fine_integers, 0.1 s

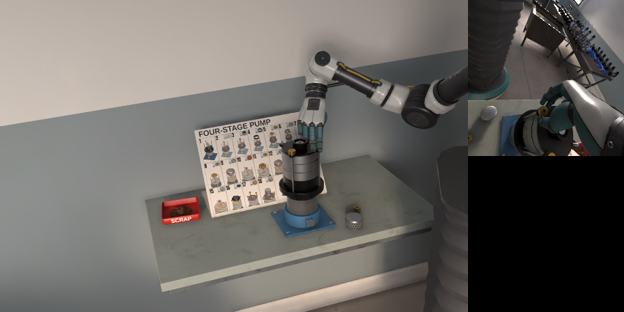R 451 -359 279, 0 0 -100, 2 100 0, 20, tips 15 29 125, 24 65 126, 7 63 126, -10 40 66, -21 39 59. Base. Camera 247 947 880, 31 -85 -43, -95 -30 -9
45148,-35950,27940,308,31401,45,2012,1471,2864,12490,2419,6488,12574,656,6266,12563,-1018,4010,6559,-2100,3885,5913,0,0,0

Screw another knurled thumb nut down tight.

45115,-36016,27956,994,31396,61,121,1571,3364,12390,2319,6188,12474,656,6066,12463,-1029,3987,6627,-2056,3882,5917,-5,-6,0
